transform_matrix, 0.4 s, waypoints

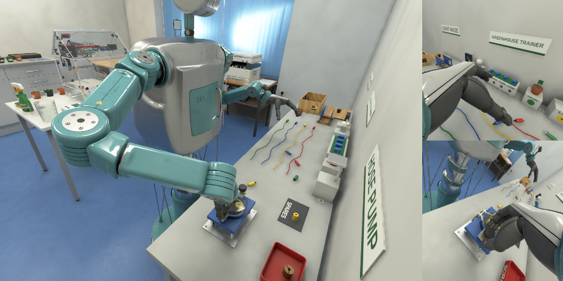R 392 -287 109, 1 0 -100, -18 98 0, 33, tips 15 23 124, 24 71 125, 6 71 125. L 396 342 202, 66 -40 -63, -59 -80 -11, 96, tips 15 12 123, 21 -106 124, 4 -106 125. Base. Camera 572 -658 575, -46 74 -49, 83 55 4
right matrix: -0.984 -0.176 0.005 0.392 -0.176 0.984 -0.001 -0.287 -0.005 -0.002 -1.000 0.109; gripper: 0.033; thumb: 0.015 0.023 0.124; index: 0.024 0.071 0.125; middle: 0.006 0.071 0.125
left matrix: 0.459 -0.590 0.664 0.396 -0.445 -0.800 -0.403 0.342 0.769 -0.111 -0.630 0.202; gripper: 0.096; thumb: 0.015 0.012 0.123; index: 0.021 -0.106 0.124; middle: 0.004 -0.106 0.125
base: 0.000 0.000 0.000

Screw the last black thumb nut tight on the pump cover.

right matrix: -0.468 -0.884 0.011 0.392 -0.884 0.468 -0.003 -0.286 -0.002 -0.011 -1.000 0.109; index: 0.024 0.070 0.125
left matrix: 0.459 -0.590 0.664 0.396 -0.445 -0.800 -0.403 0.343 0.769 -0.110 -0.629 0.202
